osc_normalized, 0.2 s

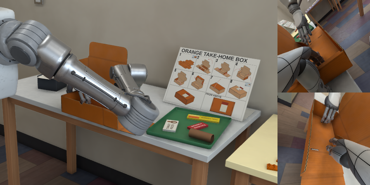R 582 -211 792, -8 -13 -99, 48 86 -15, 39, tips 30 105 101, 29 155 105, 5 165 111, -19 155 107. L 612 87 781, 7 6 -100, -1 100 6, 66, tips 12 -10 134, 25 -94 135, 6 -91 136, -12 -92 132. Base. Camera -625 -1091 1394, 79 53 -31, 57 -82 4

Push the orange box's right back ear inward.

[-0.057, -0.226, 0.008, 0.001, -0.003, 0.089, 0.24, 0.000, 0.000, 0.000, 0.000, 0.000, 0.000, 0.000, 0.000, 0.000, 0.001, 0.008, -0.005, 0.000, 0.000, 0.000, 0.000, 0.000, 0.000, -0.24, 0.000, 0.000, 0.000, 0.000, 0.000, 0.000, 0.000, 0.000, 0.000, 0.000, 0.000, 0.000, 0.000, 0.000, 0.000]
